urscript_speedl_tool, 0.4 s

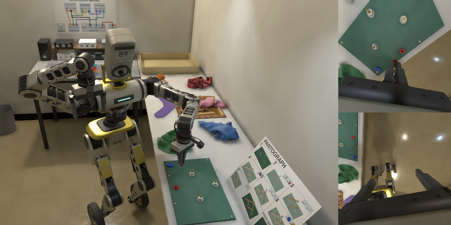R -296 577 962, 0 100 0, -81 0 -59, 110. L 98 843 987, 0 100 1, -70 0 -72, 7. Base. Camera 999, 2 51 86, 100 -5 0

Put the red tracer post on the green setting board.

speedl(in_tool([0.000, 0.000, 0.000, 0.00, 0.00, 0.00]), a=5) # right
rq_move(0) # right
speedl(in_tool([0.012, 0.067, 0.162, 0.00, 0.00, 0.10]), a=5) # left
rq_move(255) # left
set_base([0.000, 0.000, 0.000])
